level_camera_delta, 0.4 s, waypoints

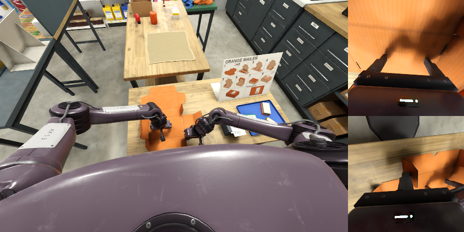R 87 714 207, -31 95 -3, -94 -31 -12, 0. L -83 748 291, -3 98 21, -99 0 -13, 104. Base. Head -9 63. Camera 764, 0 89 46, 100 0 0

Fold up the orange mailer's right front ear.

R461529496500500494500 L500514499500500500501 B500500500
